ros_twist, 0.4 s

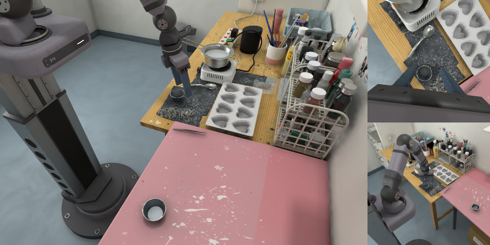R 448 237 62, 14 16 -98, 75 -66 0, 77. Camera 726 -419 581, -28 65 -71, 92 38 -1

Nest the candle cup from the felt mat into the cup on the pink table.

twist: {linear: {x: -0.039, y: -0.013, z: -0.001}, angular: {x: 0.01, y: 0.01, z: 0.39}}
gripper: {position: 0.077}
